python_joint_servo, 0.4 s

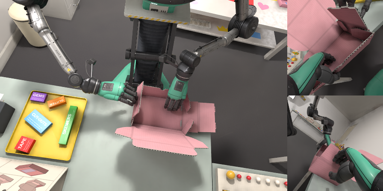R joints 41 59 -75 96 -25 41 67, 374 -84 846, 6 60 -80, 7 80 60, 35, tips 15 21 124, 21 72 125, 4 72 125, -12 72 122, -27 75 109. L joints 0 38 -42 124 4 -70 42, 325 103 782, -10 4 -99, -97 22 11, 47, tips 17 -34 124, 21 -97 126, 3 -97 125, -13 -97 122, -28 -98 106. Torso joints 313. Base. Camera 680 -75 1524, -43 7 -90, -6 99 10
right.servo_j([0.721, 1.025, -1.317, 1.681, -0.443, 0.723, 1.177])
right.gripper.move(0.035)
right.move_thumb(0.015, 0.021, 0.124)
right.move_index(0.021, 0.072, 0.125)
right.move_middle(0.004, 0.072, 0.125)
right.move_ring(-0.012, 0.072, 0.122)
right.move_little(-0.027, 0.075, 0.109)
left.servo_j([0.003, 0.663, -0.739, 2.169, 0.074, -1.230, 0.726])
left.gripper.move(0.047)
left.move_thumb(0.017, -0.034, 0.124)
left.move_index(0.021, -0.097, 0.126)
left.move_middle(0.003, -0.097, 0.125)
left.move_ring(-0.013, -0.097, 0.122)
left.move_little(-0.028, -0.098, 0.106)
torso.move(0.313)
base.move(0.000, 0.000, 0.000)

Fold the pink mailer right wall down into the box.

right.servo_j([0.720, 0.964, -1.331, 1.643, -0.460, 0.701, 1.171])
right.move_thumb(0.015, 0.021, 0.125)
right.move_index(0.022, 0.072, 0.126)
left.servo_j([0.014, 0.655, -0.742, 2.148, 0.095, -1.240, 0.714])
left.gripper.move(0.032)
left.move_thumb(0.018, -0.041, 0.122)
left.move_middle(0.004, -0.097, 0.125)
left.move_little(-0.028, -0.098, 0.105)
